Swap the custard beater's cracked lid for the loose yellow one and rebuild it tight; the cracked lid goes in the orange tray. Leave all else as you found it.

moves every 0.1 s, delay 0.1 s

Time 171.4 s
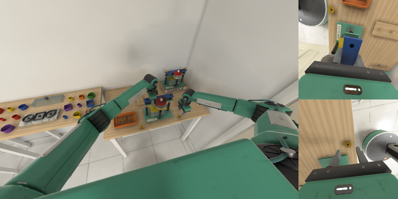C549 R565679367499600500527500404051e630592306 L504652372507600500474502597036e436604303

hold
hold
L500497499
L500495499
hold
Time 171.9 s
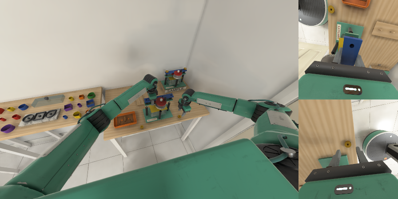C549 R565679367500600500527500404051e630592306 L504653372507600500474502597036e436604303

L500497498500499499500
L499499498
L499500498
L499500498
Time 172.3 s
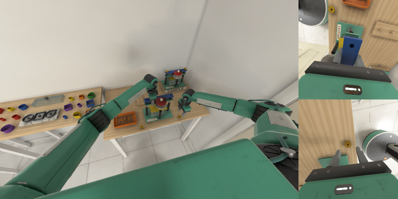C549 R565679367500600500527500404051e630592306 L504652372507600500473502596036e436604303

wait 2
L500497498
L500495498
hold
L499497499500501499500
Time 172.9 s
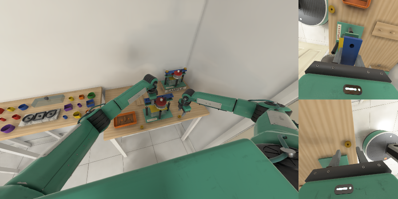C549 R565679367500600500527500404051e630592306 L504652372507600500473502596036e436604303

L499499499
L499500499
hold
L499500498
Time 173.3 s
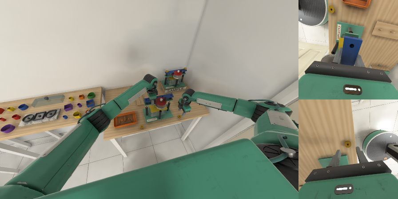C549 R565679367500600500527500404051e630592306 L504653372507600500474502597036e436604303

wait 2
L500497499
L500495499
L500495498
L500497498
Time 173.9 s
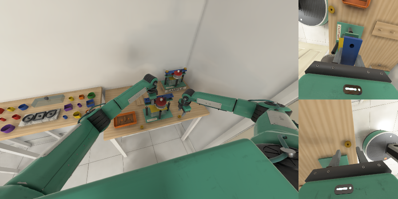C549 R565679367500600500527500404051e630592306 L504652372507600500474502597036e437604303

L499499498500499499500
L499500498
L499500498
hold
hold
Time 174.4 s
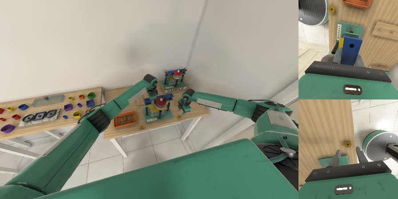C549 R565679367500600500527500404051e630592306 L504653372507600500473502596036e436604303

L500497499
L500495499
L499495499
L499497498
L499499498
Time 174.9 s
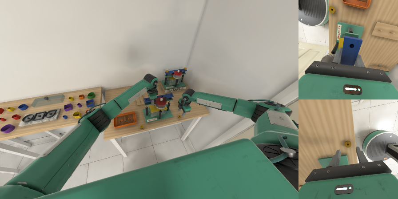C549 R565679367499600500527500404051e630592306 L504652372506600499473502596036e437603303

L499501498
hold
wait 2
L499497498
L499495499
